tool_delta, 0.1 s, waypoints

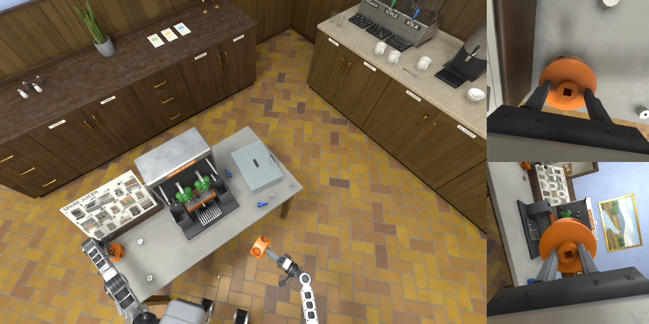R 49 1275 194, -82 0 58, 0 -100 0, 37. L -900 1505 243, 0 100 0, 57 0 -82, 64. Base. Camera 1574, -5 87 49, 100 6 0

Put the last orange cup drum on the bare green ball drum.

R500500500500501501463 L499500500502500500460 B500500500
